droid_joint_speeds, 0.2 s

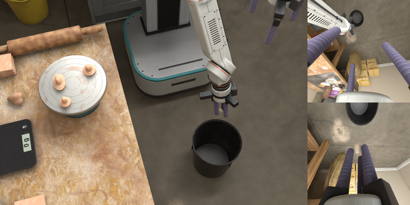R joints 108 -20 5 74 8 -22 -28, 697 -13 678, 23 9 -97, -77 63 -13, 25. L joints 145 -5 19 64 22 -97 49, 681 68 1158, 0 0 -100, 0 100 0, 116. Torso joints 692. Camera 1285 -423 2018, -46 11 -88, 26 96 -2

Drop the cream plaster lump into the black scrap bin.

[-0.65, -0.02, 0.04, -0.70, -0.53, -0.12, 0.35, 0.85, 0.01, 0.00, 0.00, -0.02, 0.01, -0.03, 0.01, 0.00, -0.011]
